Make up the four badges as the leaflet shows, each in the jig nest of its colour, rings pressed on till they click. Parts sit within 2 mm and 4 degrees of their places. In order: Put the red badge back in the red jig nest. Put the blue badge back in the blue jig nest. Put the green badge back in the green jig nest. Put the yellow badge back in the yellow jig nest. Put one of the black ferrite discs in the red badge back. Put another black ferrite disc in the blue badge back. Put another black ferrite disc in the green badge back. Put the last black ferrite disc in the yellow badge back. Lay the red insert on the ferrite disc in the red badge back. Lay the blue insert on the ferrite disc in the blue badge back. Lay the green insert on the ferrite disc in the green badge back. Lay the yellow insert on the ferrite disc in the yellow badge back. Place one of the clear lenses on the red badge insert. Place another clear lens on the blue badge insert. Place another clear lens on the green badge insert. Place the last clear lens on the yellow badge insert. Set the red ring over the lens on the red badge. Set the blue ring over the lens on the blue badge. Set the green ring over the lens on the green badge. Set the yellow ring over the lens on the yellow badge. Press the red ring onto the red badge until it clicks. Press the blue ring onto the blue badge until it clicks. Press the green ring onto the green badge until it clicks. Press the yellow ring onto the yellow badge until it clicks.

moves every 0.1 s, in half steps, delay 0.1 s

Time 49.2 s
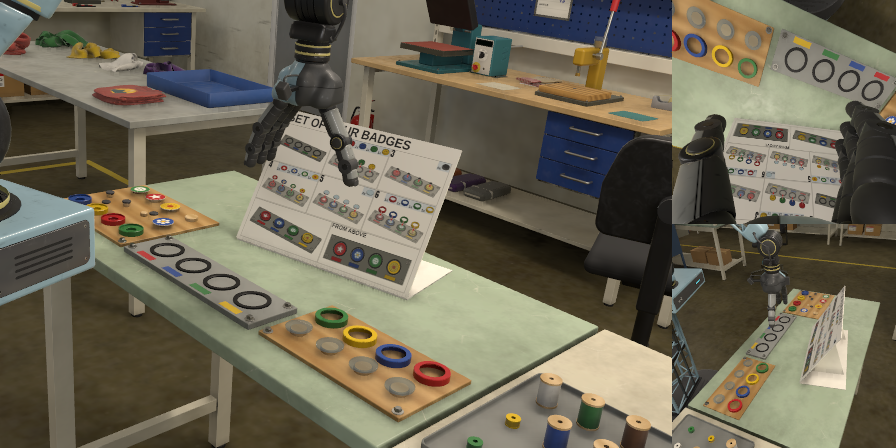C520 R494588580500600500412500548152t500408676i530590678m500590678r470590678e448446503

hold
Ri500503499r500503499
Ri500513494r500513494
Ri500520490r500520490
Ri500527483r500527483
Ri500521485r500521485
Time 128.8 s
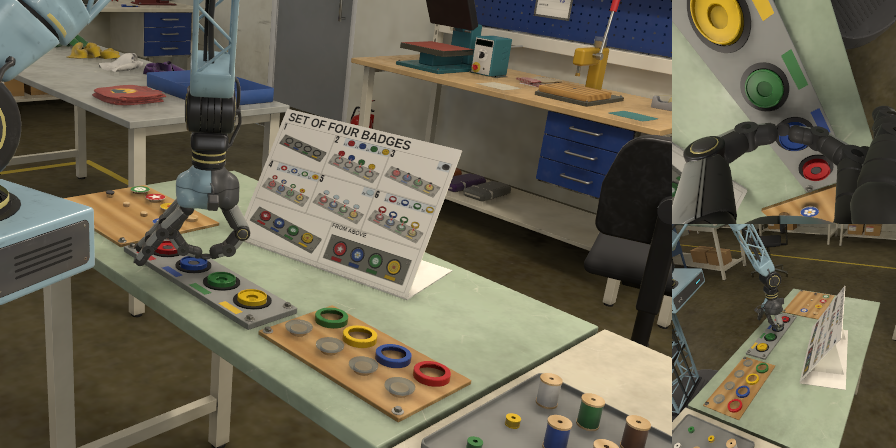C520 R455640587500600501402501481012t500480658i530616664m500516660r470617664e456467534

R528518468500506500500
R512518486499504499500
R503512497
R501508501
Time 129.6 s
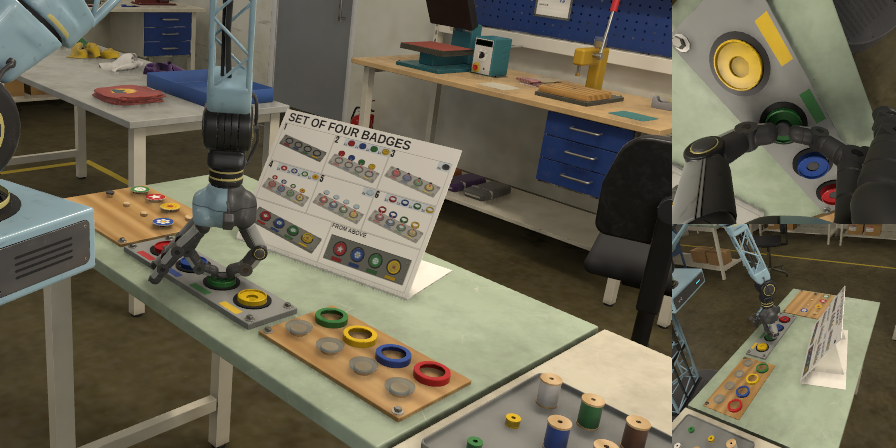C520 R460645581500600500401500485012t500480658i530616664m500516660r470617664e458469534

Rt500499500m500499500r500501500
Rm500501500r500501500
hold
Rt500498500i500501499m500503500r500501499
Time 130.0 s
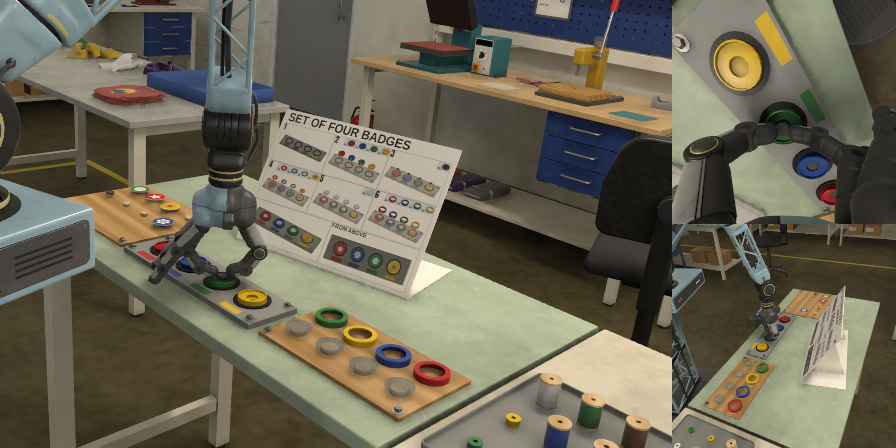C520 R460645581500600500401500485013t500480658i530616664m500516660r470617664e458469535

Rt500497500i500505497m500504500r500504497
Rt500498500i500506495r500506495
Ri500506495r500505496
Rm500501500r500505495
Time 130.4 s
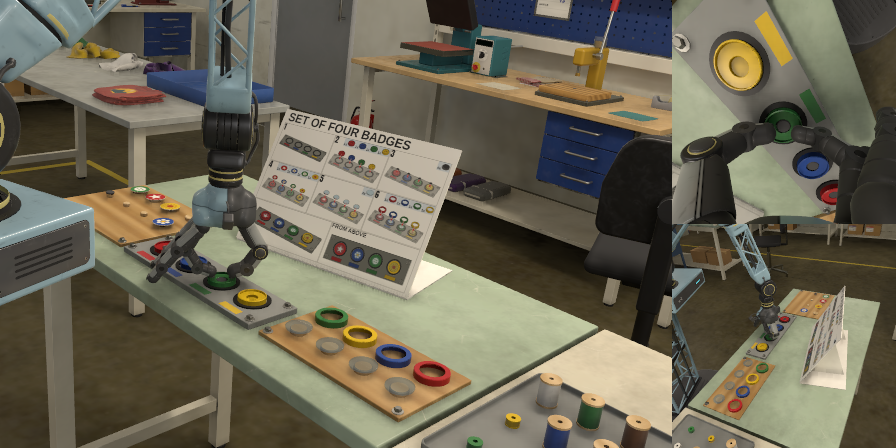C520 R460645581500600500401500485019t500478658i530620661m500519660r470618663e458469535

Ri500503498r500504496
Rr500504496
Rr500503497
hold
hold
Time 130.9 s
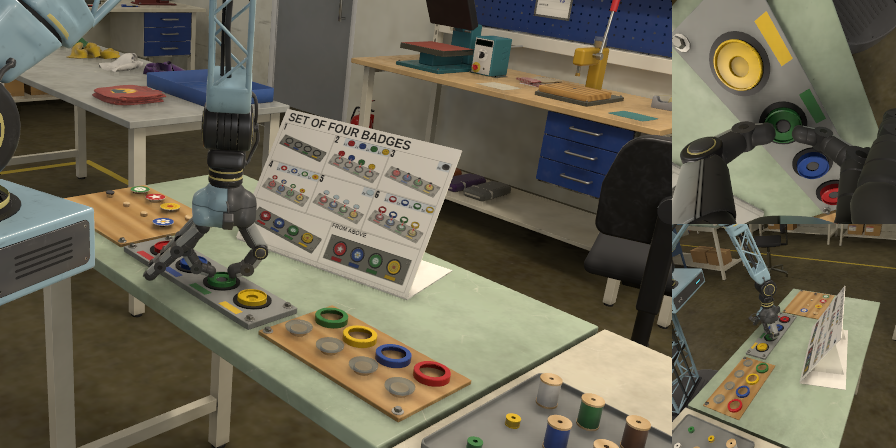C520 R460645581500600500401500485020t500477658i530625657m500520660r470619662e458469535

R499490499r500503497
R499478501t500499500m500501500r500506494
R491478511r500507494
R478486526501502501500m500501500
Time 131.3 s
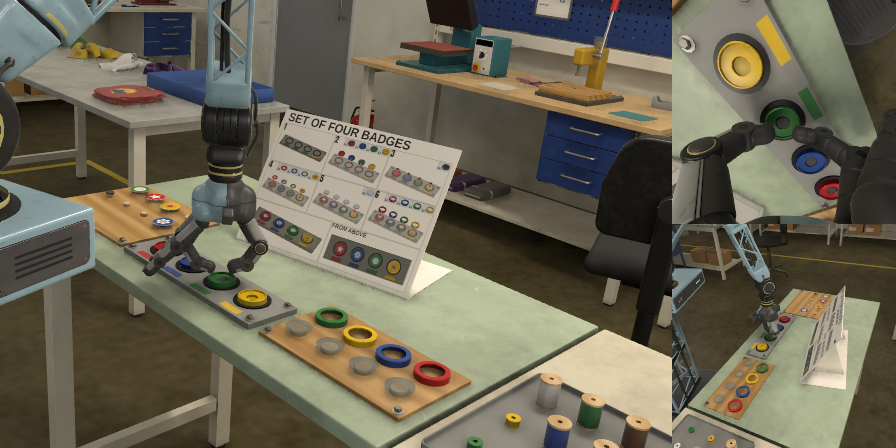C520 R459641582500600500401500485021t500477658i530625657m500521660r470619662e457467533

R460492545r500505496
R446494562r500503497
R435496574r500501499
R431500581
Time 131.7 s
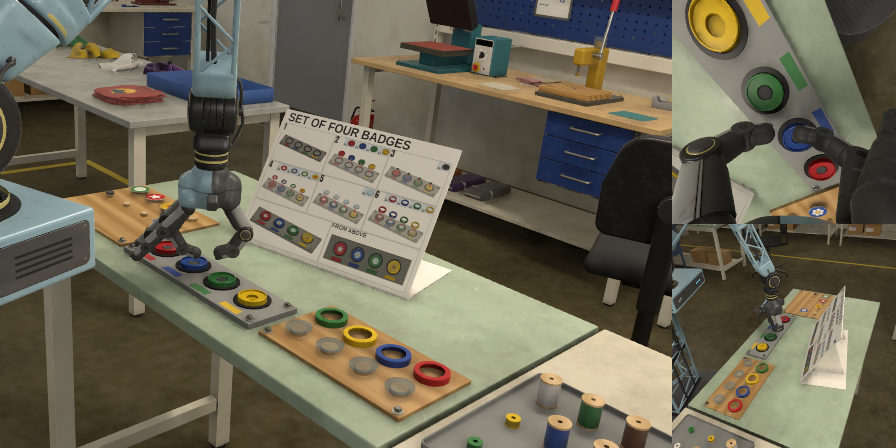C520 R448640594500600500401500486022t500476658i530625657m500521660r470624657e451469539

R432500583
R431500584
R431500584501502499500
R431500584
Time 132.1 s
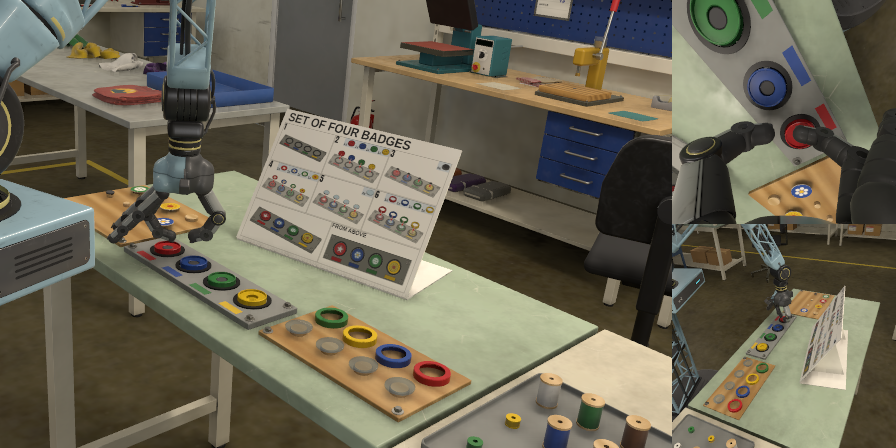C520 R433640613500600500401500487022t500476658i530625657m500521660r470625657e443474550

R431500584
R435498586
R436500584
R435500586500502500500
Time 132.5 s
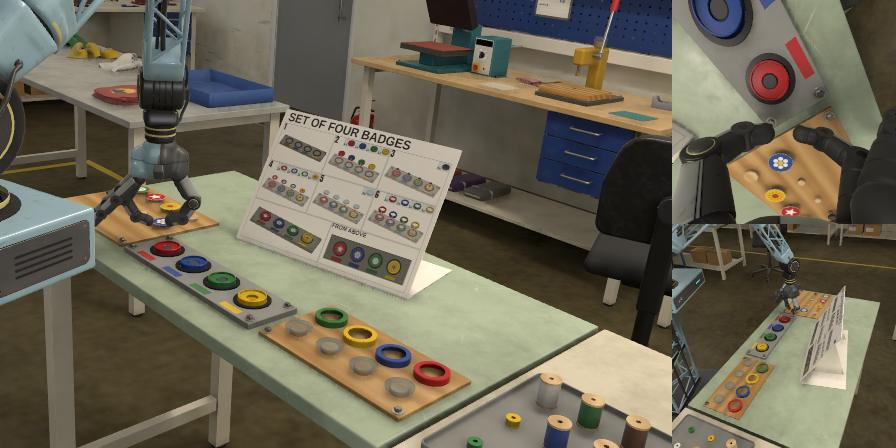C520 R419640632500600500401500487022t500476658i530625657m500521660r470625657e435480561

R435500586
R436500587
R436498587
R436500587
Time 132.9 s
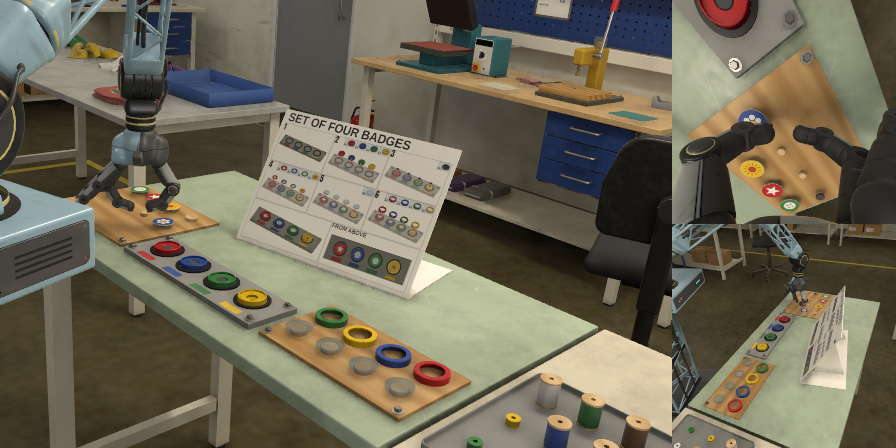C520 R404640651500600499401500488022t500476658i530625657m500521660r470625657e426490570

R439500587
R442500590503502500500
R443500592
R443502589
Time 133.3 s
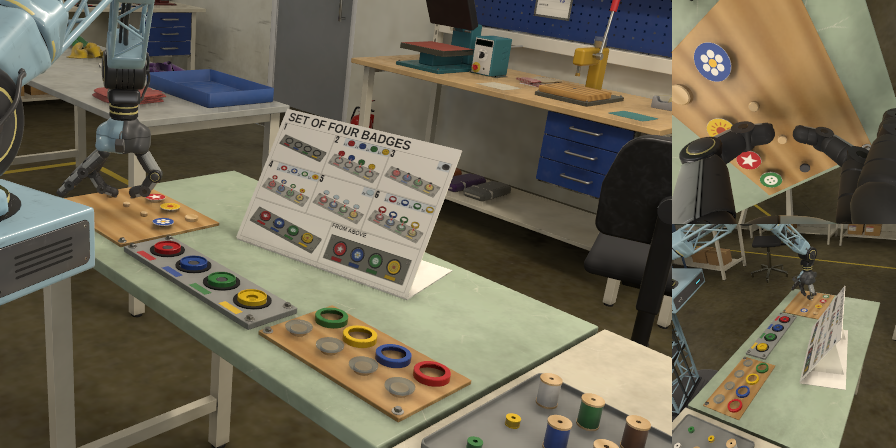C520 R391640670500600500401500489022t500476658i530625657m500521660r470625657e417503580

R451504582
R460504571
R471506551
R481506532
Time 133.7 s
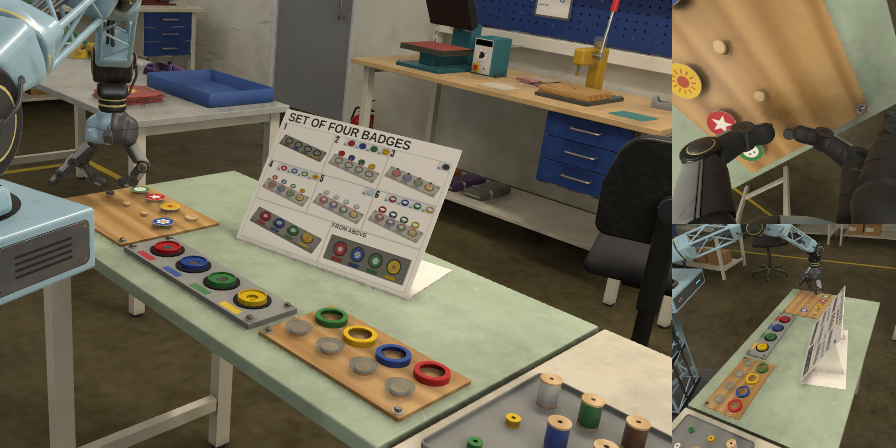C520 R382641684500600500401500488022t500476658i530625657m500521660r470625657e409515585

R490506518
R495504510500502500500
R498504504
hold
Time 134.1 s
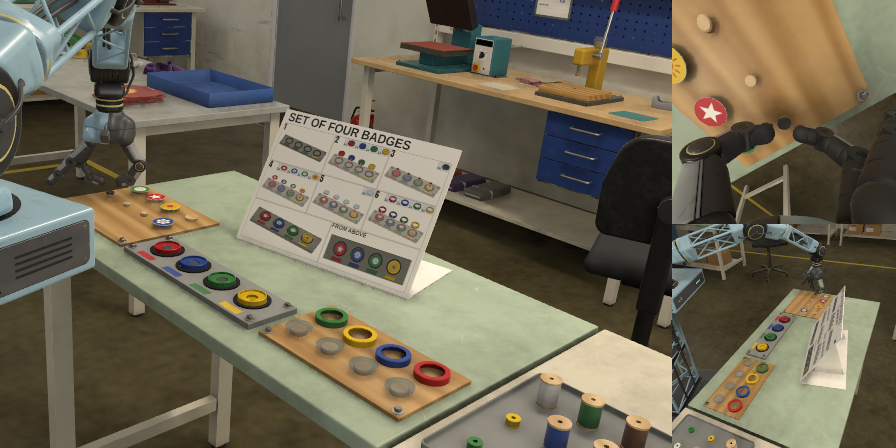C520 R380642688500600499401500489022t500476658i530625657m500521660r470625657e406521588

R500500500
hold
R500500500
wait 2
R501504501
R500510503
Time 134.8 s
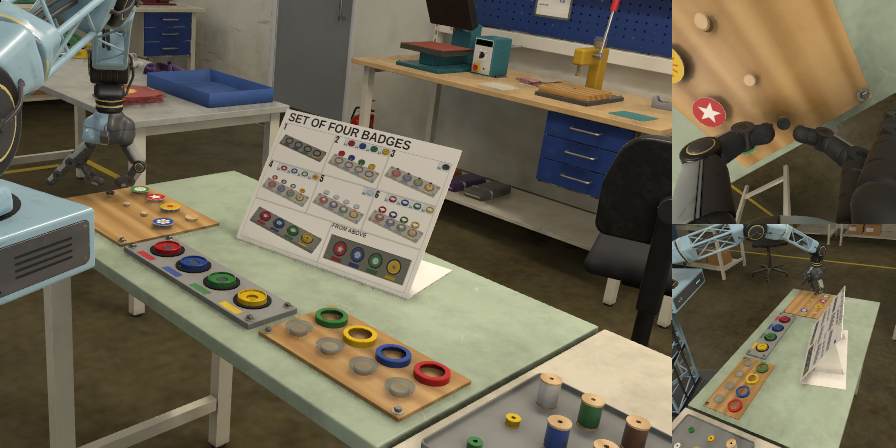C520 R380643688500600500401500489022t500476658i530625657m500521660r470625657e405522588

R500516503
R500518500
R500514500
R500510500
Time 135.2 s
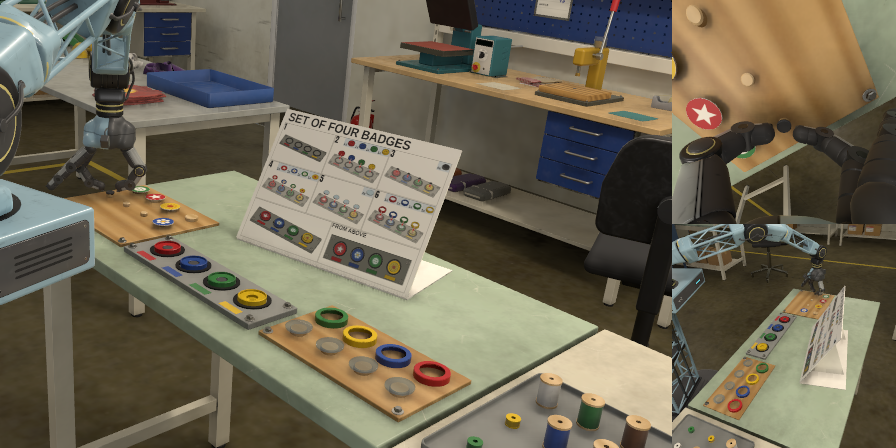C520 R380646689500600500401500489022t500476658i530625657m500521660r470625657e405525588

hold
hold
Rt500502500m500498500
Rt500505500m500495500
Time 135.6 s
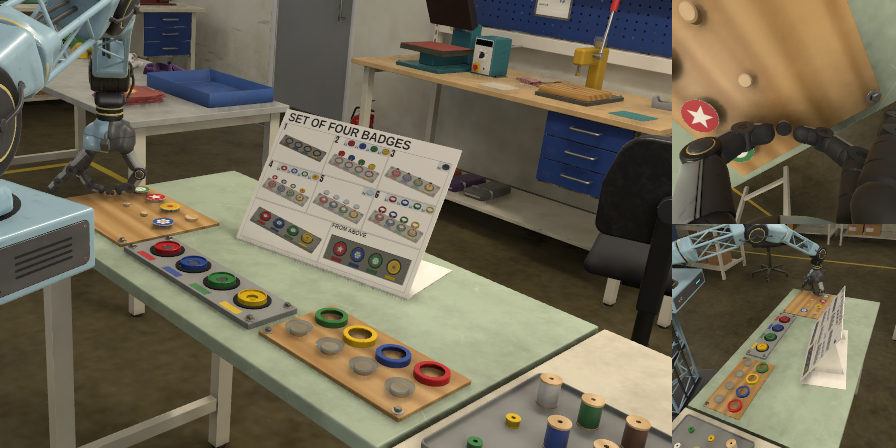C520 R380647689500600500401500489022t500476658i530625657m500521660r470625657e405525589

hold
Rt500504500m500495500
Rt500503500m500495500
Rt500499500i500499501m500498499r500498501
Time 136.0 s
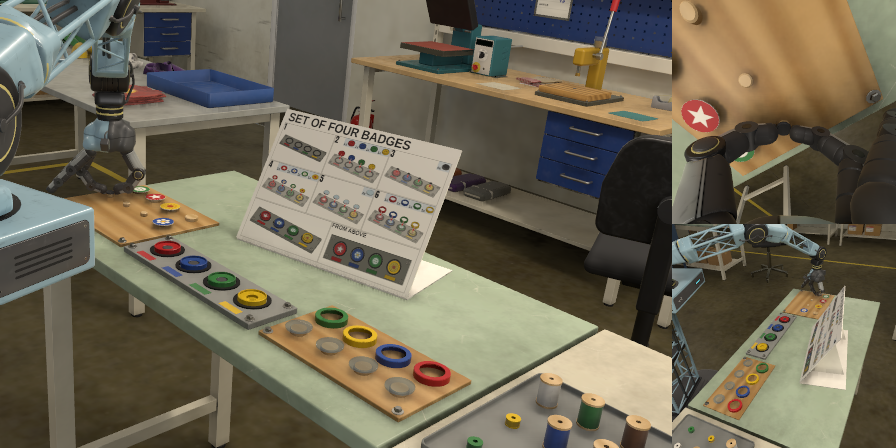C520 R380647689500600500401500489013t500481658i530625657m500517661r470625657e405525589

Rt500499499i500497502r500496503
R501496499i500496503r500494505
R501488499t500501499i500496503m500498499
R500478500i500495504r500496504
R500476500t500502500r500497502
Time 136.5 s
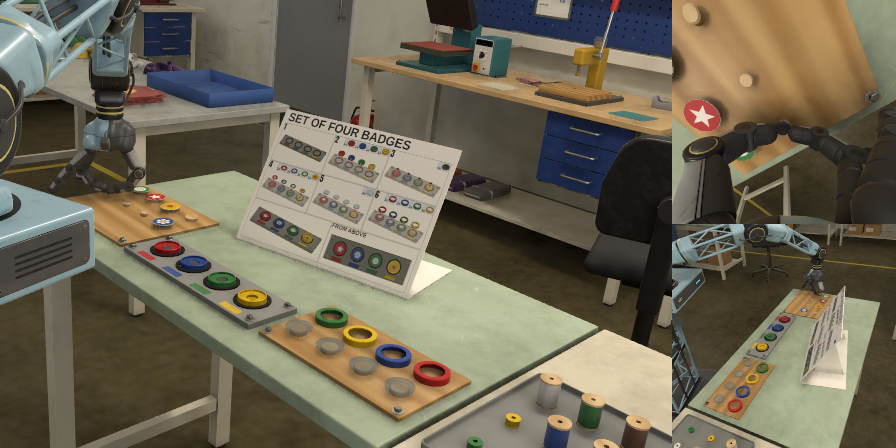C520 R380645689500600500401500489012t500480657i530620661m500515660r470619662e405523588

R500484500i500496503
Rr500500499
Rr500499500
hold
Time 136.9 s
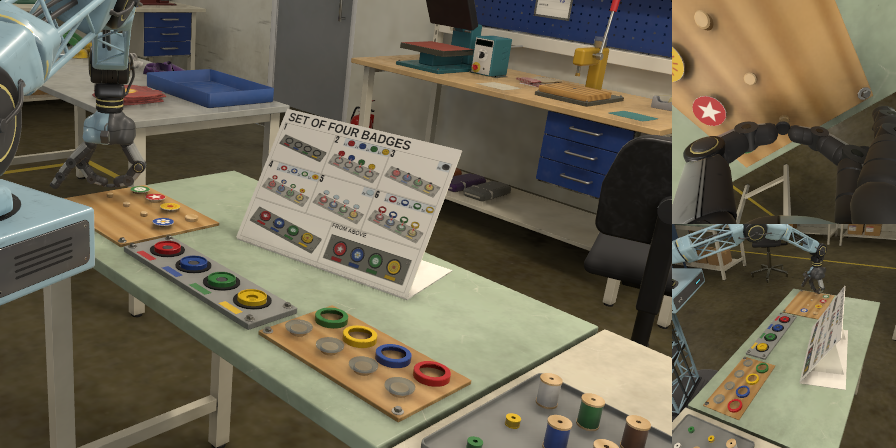C520 R380643689500600500401500489012t500480658i530616664m500515660r470616663e405522588

R500498497
R506494489
R515488478
R528486454
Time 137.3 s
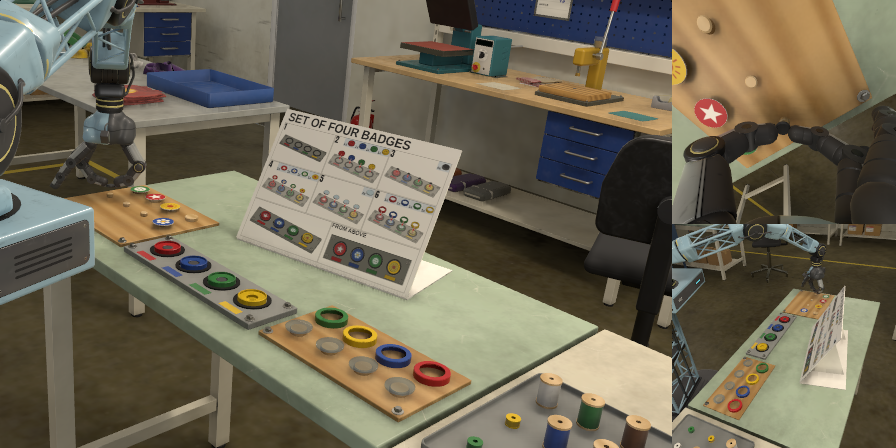C520 R381642687500600500401500489012t500480658i530616664m500516660r470615664e406521587

R542488433
R554492417500498500500
R560496409
R562500406
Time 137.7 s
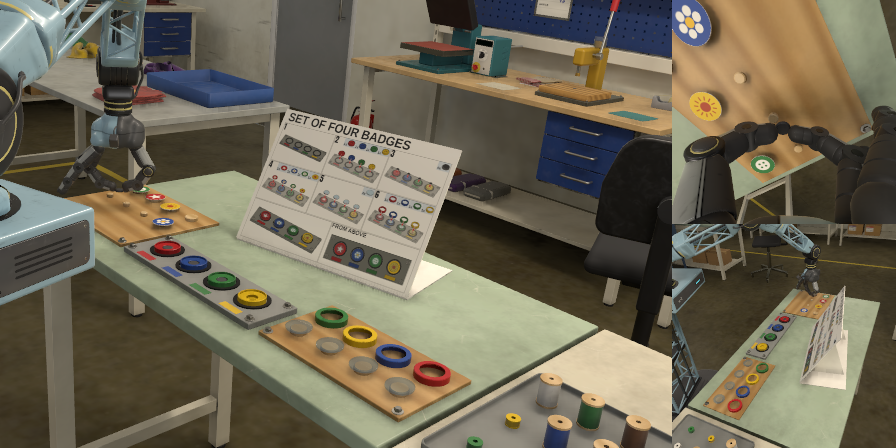C520 R391640672501600501401501488012t500480658i530616664m500516660r470615664e414506581

R565500406
R565498406
R565498409499498501500
R567500410
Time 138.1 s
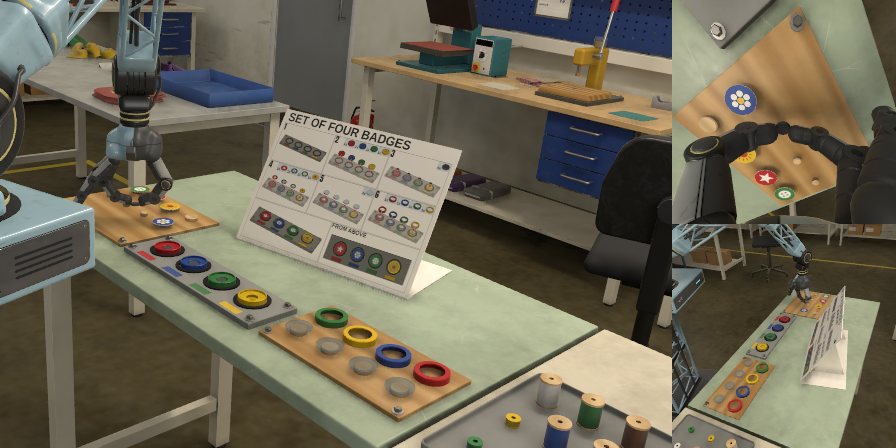C520 R407640649500600501401500488012t500480658i530616664m500516660r470615664e427489569

R567500410
R568498412
R568500412
R571500412
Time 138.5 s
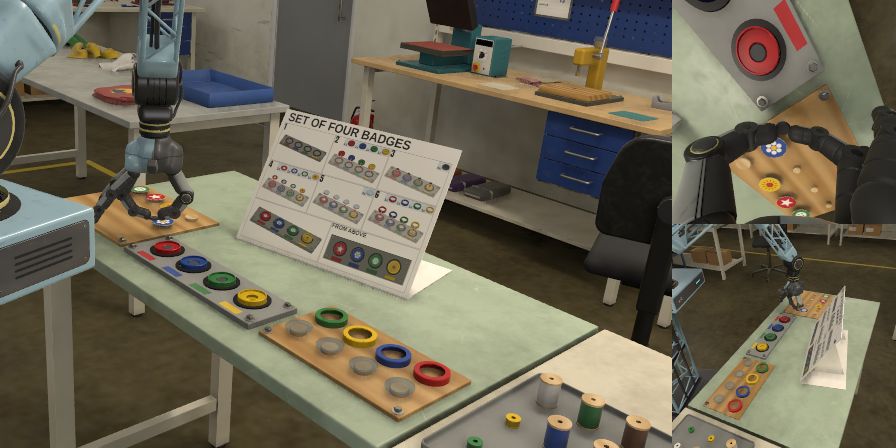C520 R421640630500600501401500488012t500480658i530616664m500515660r470615664e436479559

R571500412
R569500413500498500500
R569500413
R569498413
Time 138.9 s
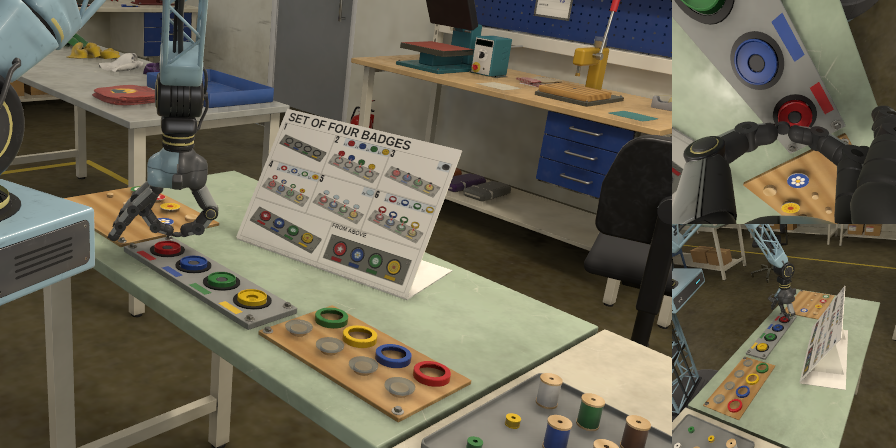C520 R437640611500600501401500487012t500480658i530616664m500515660r470615664e444472549

R572500413497500500500
R574500415
R573500415
R573500415
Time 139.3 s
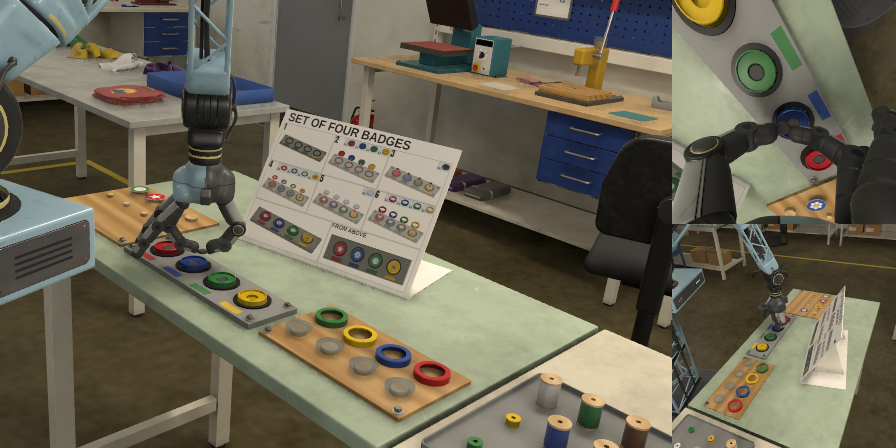C520 R453640592500600500401500487012t500480658i530616664m500515660r470615664e453468537

R572500416500498500500
R572502416
R571504417
R560508430
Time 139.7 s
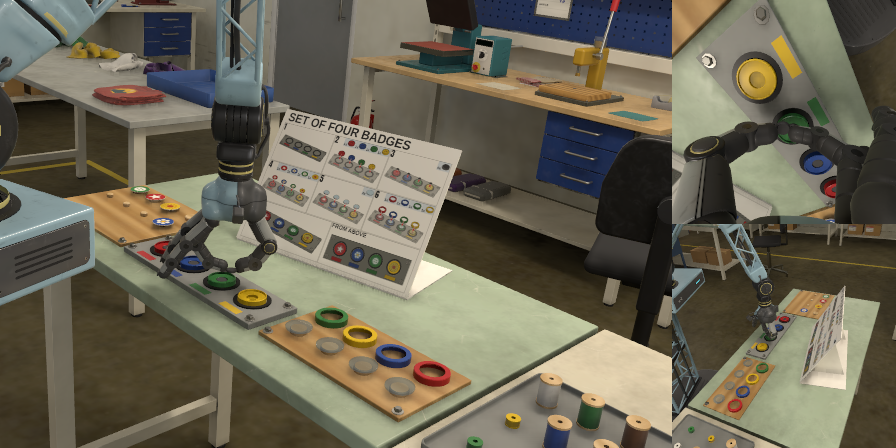C520 R469641573500600501401500486012t500480658i530616664m500515660r470615664e463466525

R546512446
R528516468
R515518486
R504514496499500499500
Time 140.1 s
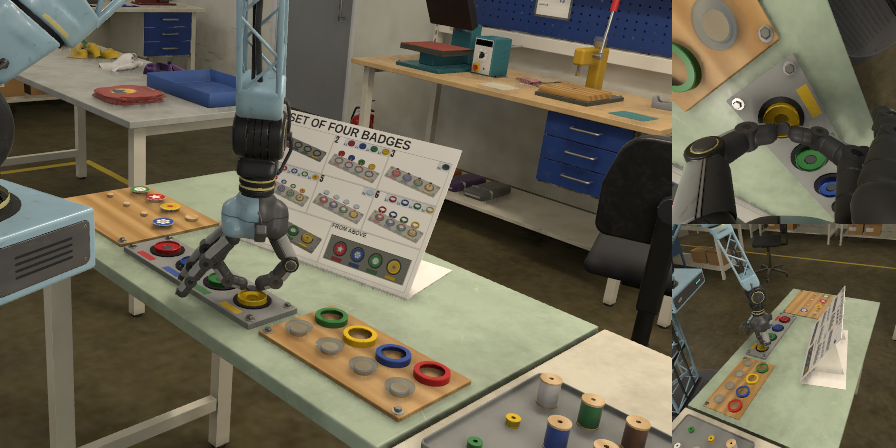C520 R476644565500600501401500486012t500480658i530616664m500515660r470615664e468467521

R500508500
hold
hold
hold
R500500500
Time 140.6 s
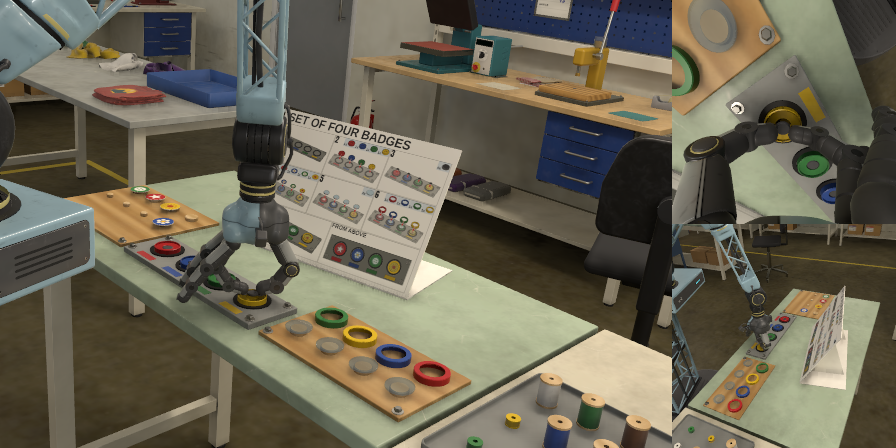C520 R476645565500600500401500486012t500480658i530616664m500515660r470615664e467468522

Rt500501499m500499500
hold
Rt500499500m500501500
hold
Rt500498500
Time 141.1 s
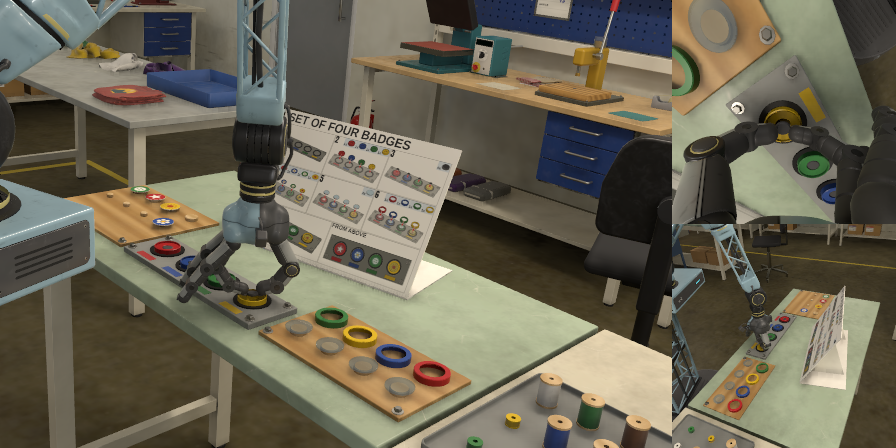C520 R476645565500600500401500486012t500480658i530616664m500516660r470615664e467468522

Rt500497500i500503498m500504500r500503498
Ri500506496m500504500r500506496
Ri500507495r500507495
Ri500505496r500506495
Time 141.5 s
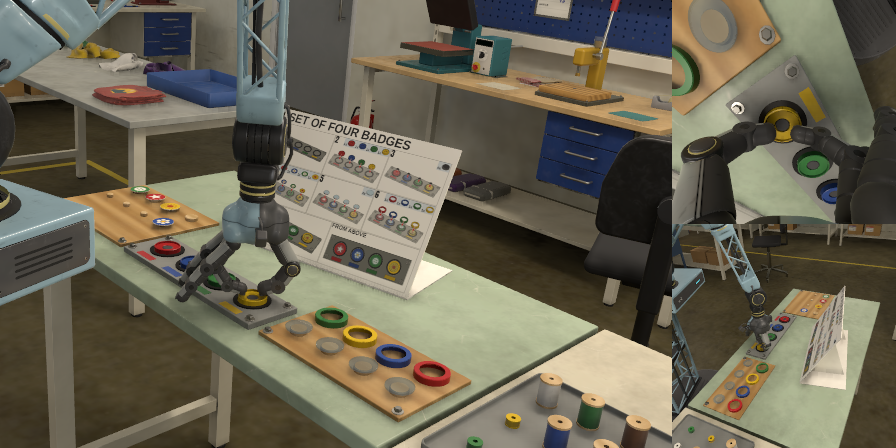C520 R476645565500600500401500486019t500478658i530621661m500519660r470619661e467468522

Rr500504497
Ri500502498r500503498
hold
hold
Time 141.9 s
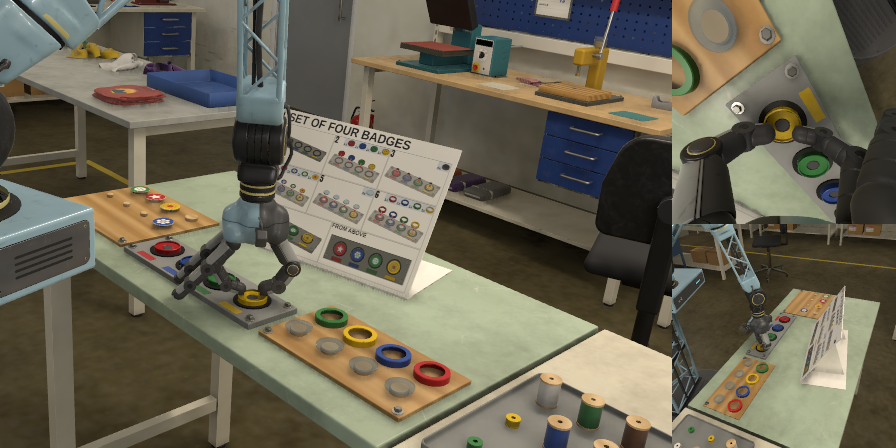C520 R476645565500600500401500486020t500477658i530623658m500520660r470625657e467468522

Ri500502498
Ri500503497
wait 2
R500490500
R499480501t500499500m500502500
R491478511t500495500m500506500
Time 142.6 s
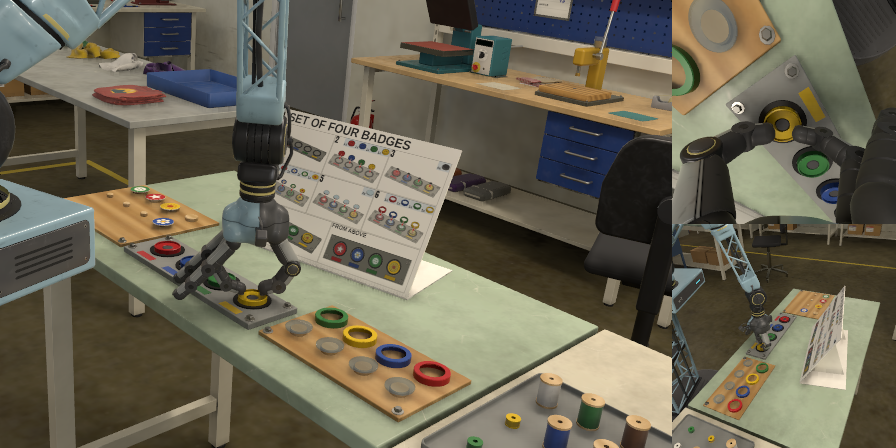C520 R476644565500600500401500486020t500477658i530622659m500520660r470625657e467468522

R479484525t500492500m500509500
R465490547t500489500m500510500
R453494564t500490500m500509500
R442498576
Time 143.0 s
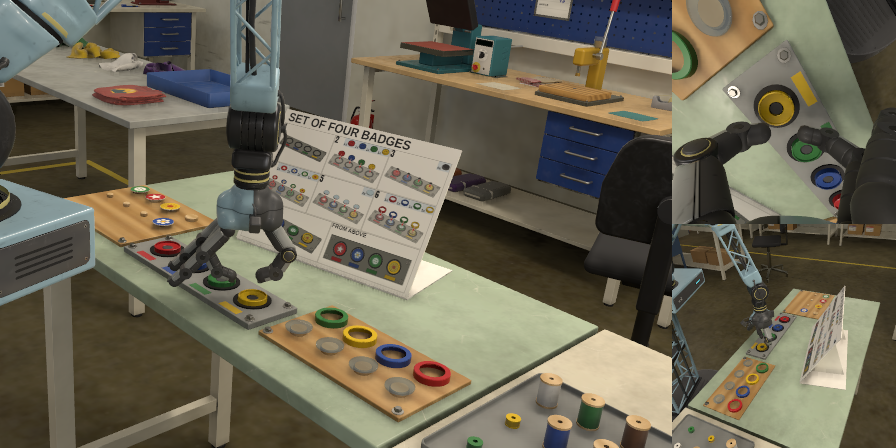C520 R470640573500600500401500486038t500469658i530622659m500530660r470625657e462466525

R438500583t500496501
R436500587t500498500
R436500587t500499500
R438500586
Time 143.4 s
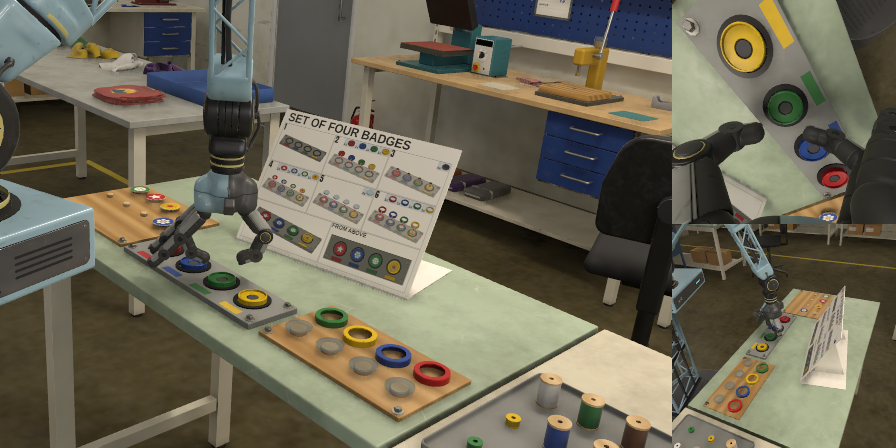C520 R457640591500600500401500486048t500463658i530622659m500534660r470625657e455469537

R441500586
R442500587
R442498590
R443500592
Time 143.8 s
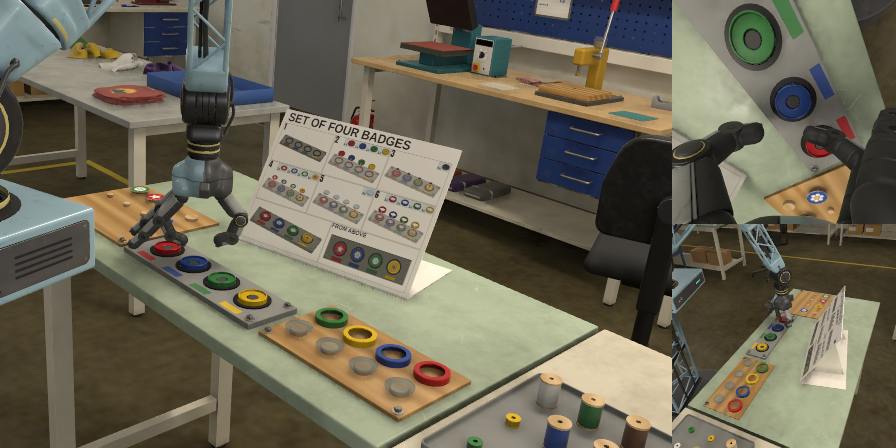C520 R444640610500600500401500486048t500463658i530622659m500534660r470625657e448475548

R446500592
R448500590
R449498592
R449500592
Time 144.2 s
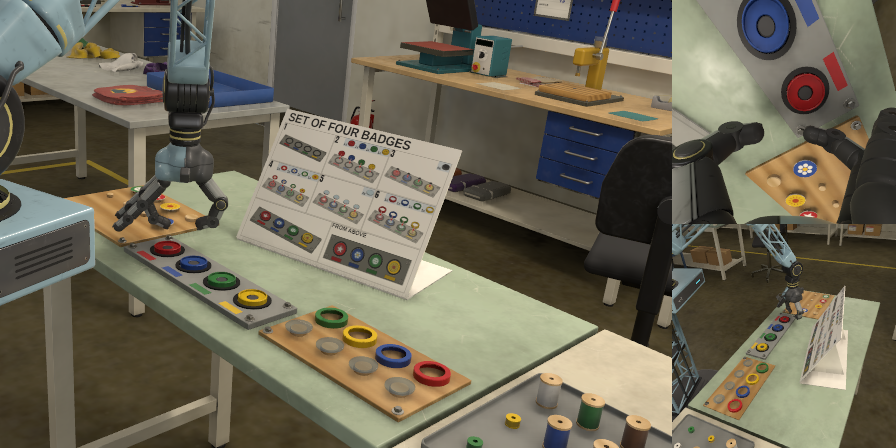C520 R431640630500600499401500486048t500463658i530622659m500534660r470625657e442482559

R450500593
R454500595
R456500596
R457500598
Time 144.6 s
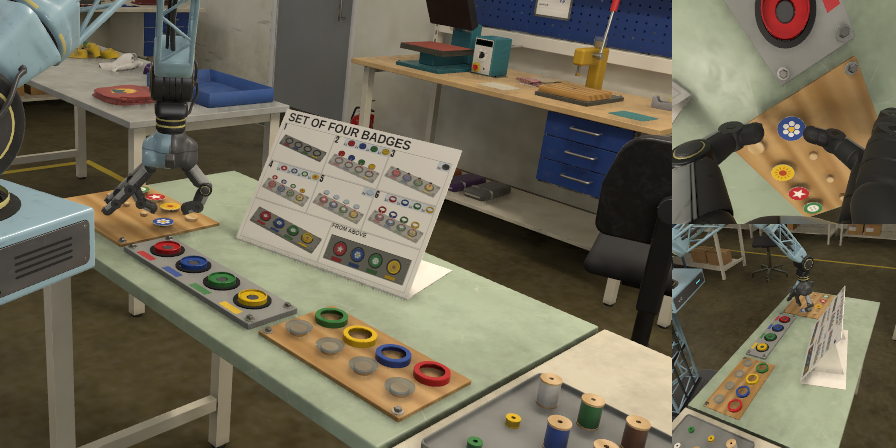C520 R421640651500600499401500486048t500463658i530622659m500534660r470625657e435493569

R459500599
R461500599
R464502596
R472504587
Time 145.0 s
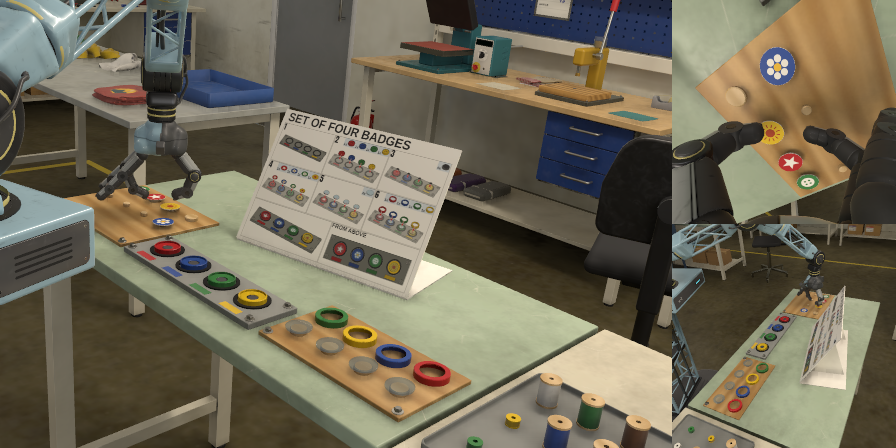C520 R413640670500600499401500485048t500463658i530622659m500534660r470625657e429504577

R478506573
R486506552
R493506534
R497506520
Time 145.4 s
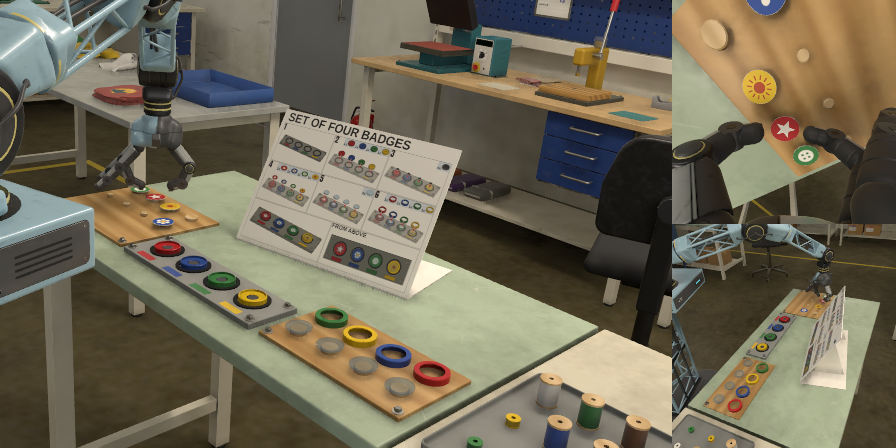C520 R407641686500600499401500485048t500463658i530622659m500534660r470625657e422519584

R498504510
R498504504
hold
hold
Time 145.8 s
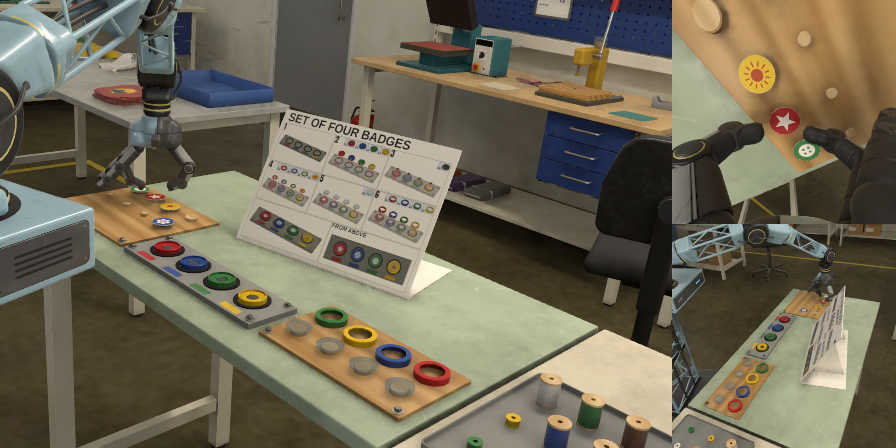C520 R407642689500600500401500485048t500463658i530622659m500534660r470625657e420522585

hold
R500500500
R500504500
R499508499
R499510499
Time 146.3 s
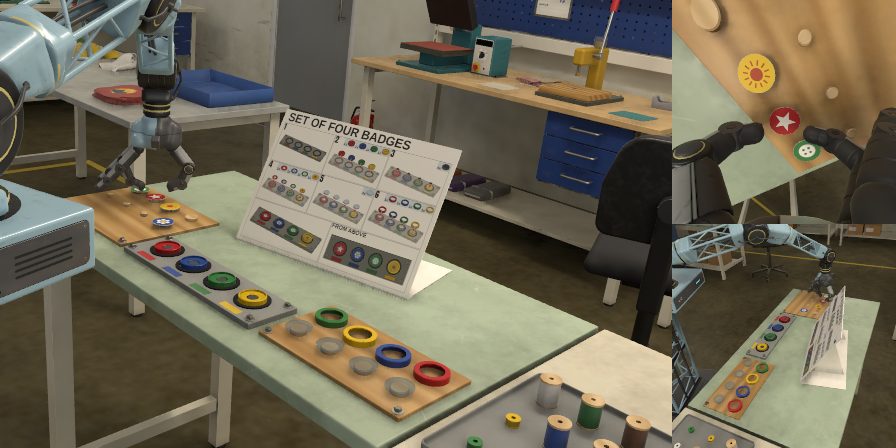C520 R407643689500600500401500485048t500463658i530622659m500534660r470625657e420523585

R499510499
R499510499
R499510499
R500510500
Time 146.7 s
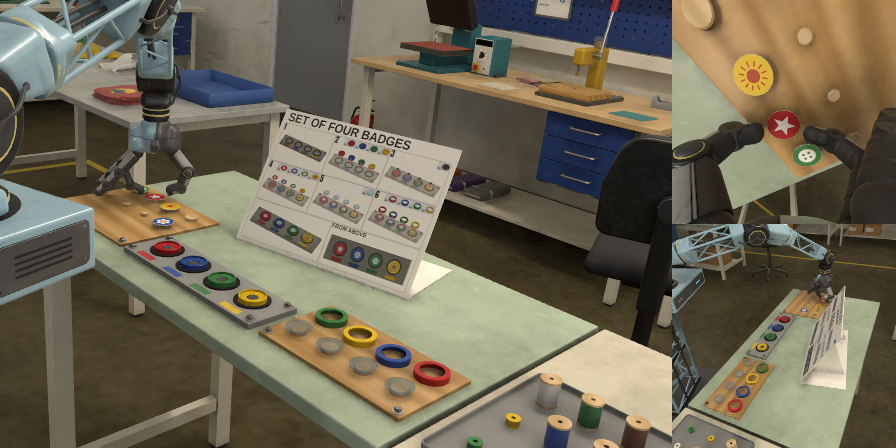C520 R406646689500600500401500485048t500463658i530622659m500534660r470625657e420524586

R501510499
R501510499
R500510500
R500510500
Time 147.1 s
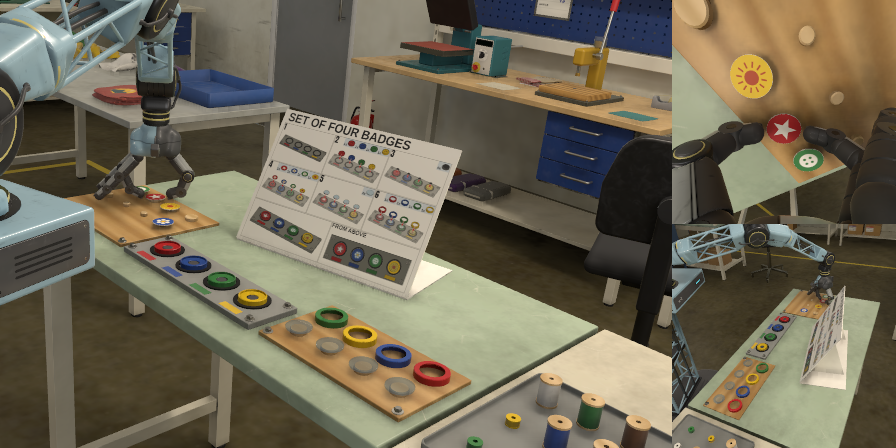C520 R406648689500600500401500485048t500463658i530622659m500534660r470625657e420525586

R500508500
R500504500
R500504500
R500506500
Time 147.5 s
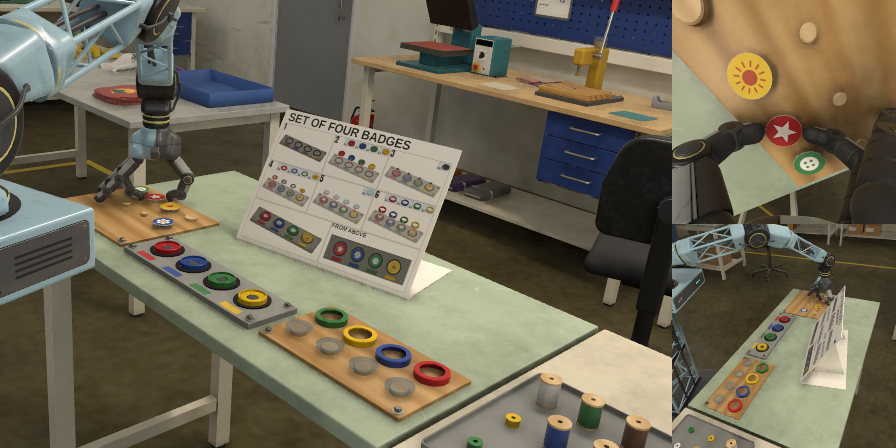C520 R406649689500600500401500485047t500463658i530622659m500534660r470625657e420526586

R500498500
Rm500501501
hold
hold
R501500499
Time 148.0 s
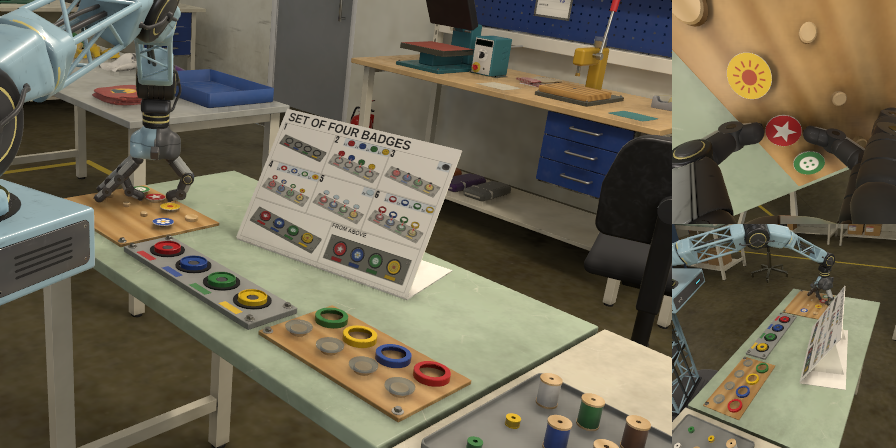C520 R406649689500600500401500485048t500463657i530622659m500534660r470625657e420526586

hold
Rt500501500i500502498m500498500
Rt500504500m500495500
hold
Ri500503497m500495500
Rm500499500
Rt500502500i500502498r500498501
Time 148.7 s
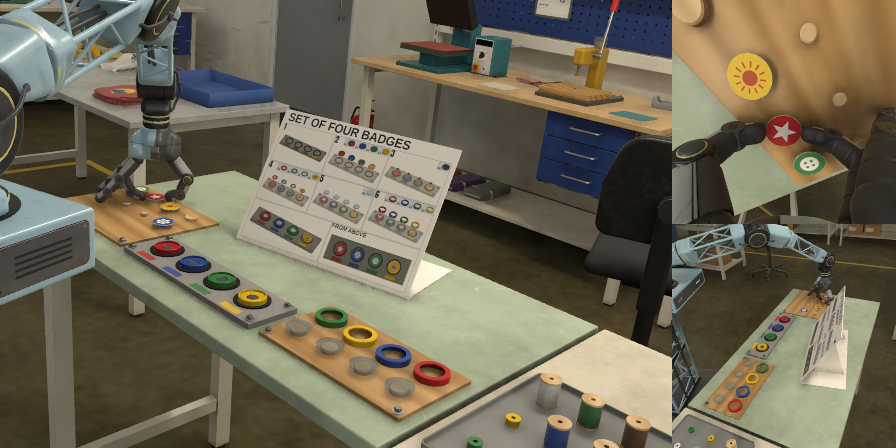C520 R406649689500600500401500485042t500466658i530621660m500531660r470625657e420526586

Ri500501499m500499499r500497502
R500494500i500501499r500498502
R500486500r500501499
R500478500
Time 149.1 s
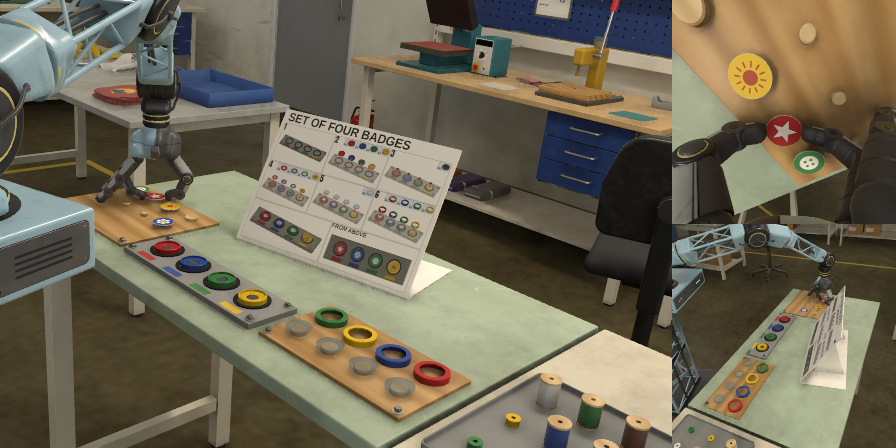C520 R406647689500600500401500485042t500467658i530619662m500531660r470620661e420525586

R499478499
R500486500i500502498r500498501
hold
hold
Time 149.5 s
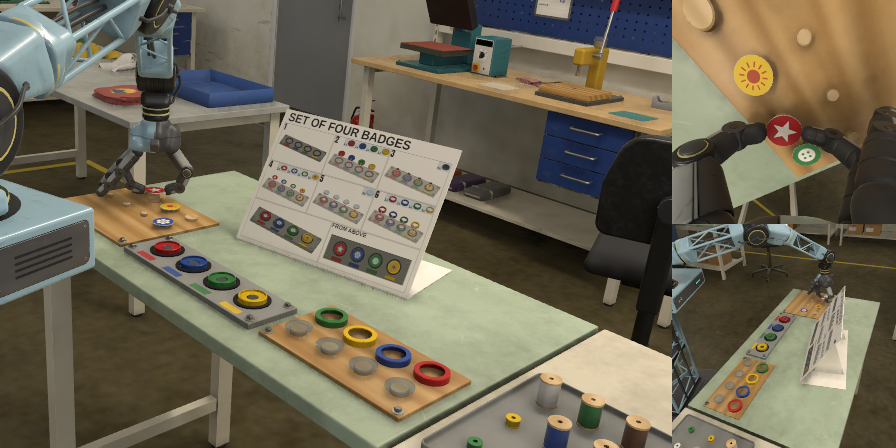C520 R406645689500600500401500485042t500467658i530618663m500532660r470619662e420523586

hold
R500490497
R499480490
R498478472
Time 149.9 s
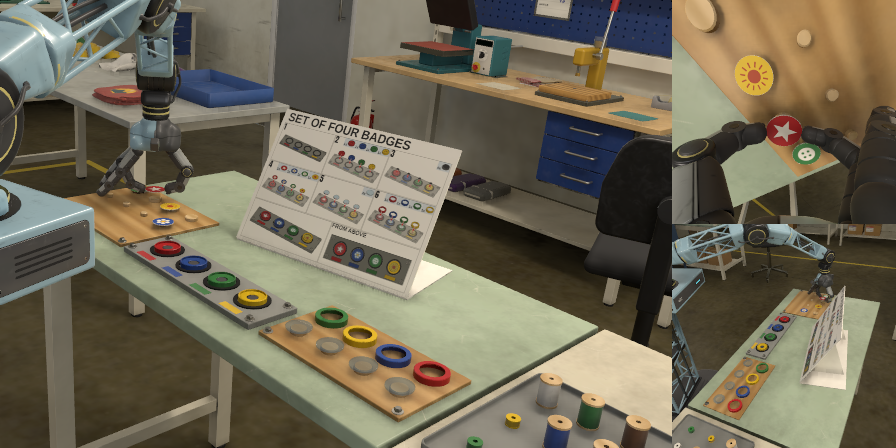C520 R406643688500600500401501485042t500467658i530616664m500532660r470618662e420522585

R499484449
R504488425
R507492408
R510496400
